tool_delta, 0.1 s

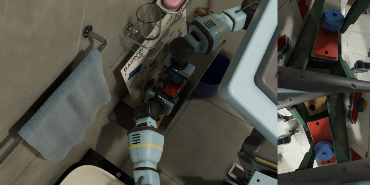R 94 1037 564, 0 100 0, -81 0 59, 44. L 62 1088 517, 45 64 62, 82 0 -58, 63. Base. Camera 1101, -6 90 44, 100 6 0

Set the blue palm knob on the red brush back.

R500500499499500533496 L499500500500500500490 B500500500
